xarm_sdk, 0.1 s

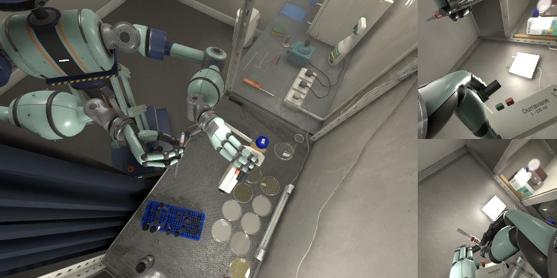R 581 353 504, 15 98 -14, 99 -14 9, 3, tips 15 37 124, 23 55 126, 6 55 125, -10 43 56. L 627 519 443, 66 69 -29, -58 22 -79, 96, tips 17 24 118, 21 -105 125, 5 -106 126, -12 -107 121. Camera 751 368 945, -37 13 -92, 22 97 5
right.set_servo_cartesian([580.7, 353.0, 503.7, 148.1, -80.2, 113.5])
right.set_gripper_position(26)
right.move_thumb(15.1, 37.2, 123.9)
right.move_index(23.0, 54.9, 125.8)
right.move_middle(5.6, 55.2, 125.0)
right.move_ring(-10.1, 42.8, 55.9)
left.set_servo_cartesian([626.7, 519.0, 443.4, -110.2, 33.0, -55.2])
left.set_gripper_position(850)
left.move_thumb(17.3, 23.7, 118.4)
left.move_index(21.4, -104.6, 124.6)
left.move_middle(4.6, -105.8, 125.9)
left.move_ring(-12.0, -107.4, 121.3)

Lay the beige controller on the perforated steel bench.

right.set_servo_cartesian([580.3, 352.8, 503.8, 148.2, -80.2, 113.4])
right.set_gripper_position(0)
right.move_thumb(16.3, 52.3, 118.9)
right.move_index(21.3, 45.5, 122.3)
right.move_middle(5.4, 48.7, 121.8)
right.move_ring(-10.1, 42.3, 56.0)
left.set_servo_cartesian([610.0, 505.7, 481.8, -112.7, 41.1, -59.3])
left.move_thumb(11.8, -2.0, 124.3)
left.move_index(20.1, -73.0, 128.8)
left.move_middle(6.1, -83.5, 126.8)
left.move_ring(-11.8, -98.0, 123.8)
